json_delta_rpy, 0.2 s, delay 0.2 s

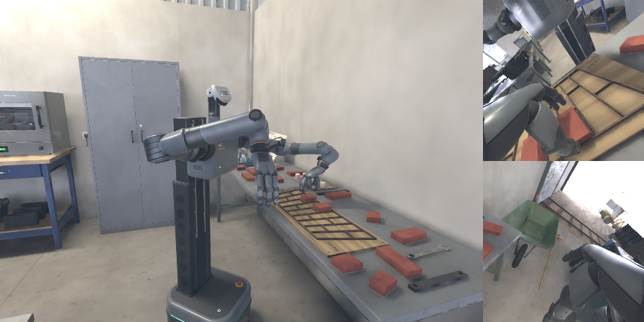R 519 -400 252, -1 0 -100, 57 -82 0, 96, tips 17 -13 122, 29 106 123, 6 107 125, -18 107 121. L 522 233 80, 0 1 -100, 70 71 1, 73, tips 17 -2 123, 28 -92 125, 6 -92 124, -13 -40 65. Base. Camera 793 -1107 530, -45 86 -22, 89 47 1

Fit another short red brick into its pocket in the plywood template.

{"left": {"position": {"x": 3.3, "y": 14.4, "z": 1.5}, "rotation": {"roll": 0.0, "pitch": -0.2, "yaw": 2.5}, "grip": 0.72, "middle": {"middle_x": 0.0, "middle_y": 1.7, "middle_z": 0.0}}}
